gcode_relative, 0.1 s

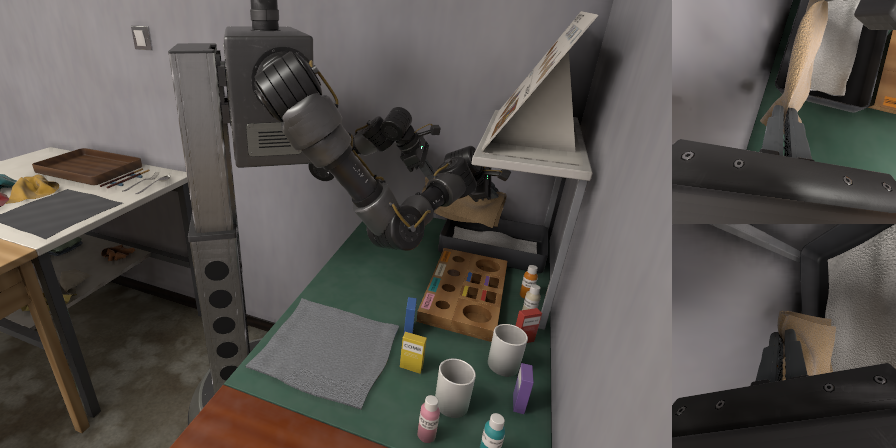R 687 -44 171, 73 32 -60, -26 -68 -68, 5. L 538 67 191, 60 -4 -80, -47 -83 -31, 4. Base. Camera -22 -1111 668, 19 87 -45, 98 -21 1

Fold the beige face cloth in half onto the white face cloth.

T1 G91 G1 X8.5 Y-3.4 Z-1.4 A0.8 B0.1 C0.1 S6.9
T2 G91 G1 X8.7 Y-3.5 Z0.3 A1.3 B0.6 C0.5 S0.0
